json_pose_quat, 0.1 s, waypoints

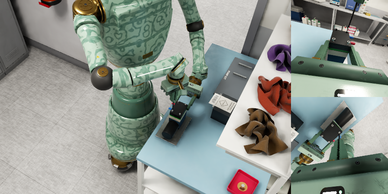R 424 -55 208, 0 1 -100, -4 -100 -1, 3. L 414 14 100, 45 -87 -19, -89 -45 -1, 56. Base. Camera 1084 -664 1296, -52 36 -77, 56 83 1
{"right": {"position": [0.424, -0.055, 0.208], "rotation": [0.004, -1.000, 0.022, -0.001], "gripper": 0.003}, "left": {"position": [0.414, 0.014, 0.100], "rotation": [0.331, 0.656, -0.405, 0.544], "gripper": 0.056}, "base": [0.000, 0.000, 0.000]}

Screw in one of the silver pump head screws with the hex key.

{"right": {"position": [0.425, -0.057, 0.207], "rotation": [0.003, -0.992, -0.128, 0.000], "gripper": 0.000}, "left": {"rotation": [0.331, 0.656, -0.402, 0.546], "gripper": 0.045}}
